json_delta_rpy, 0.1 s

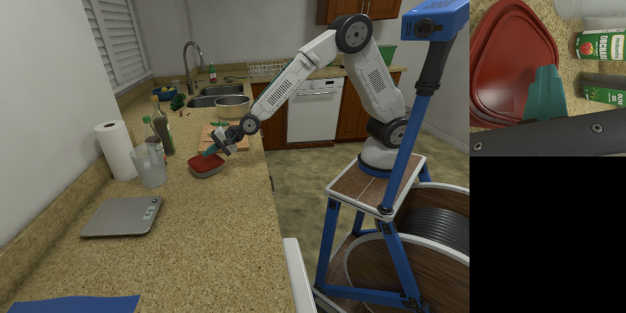R 731 544 989, 59 61 -53, 36 38 85, 0. Camera 40 997 1435, 65 -57 -50, -69 -72 -8

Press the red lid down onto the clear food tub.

{"arm": {"position": {"x": -7.1, "y": -7.3, "z": 15.2}, "rotation": {"roll": -0.1, "pitch": 0.1, "yaw": 0.0}, "grip": 0.36}}
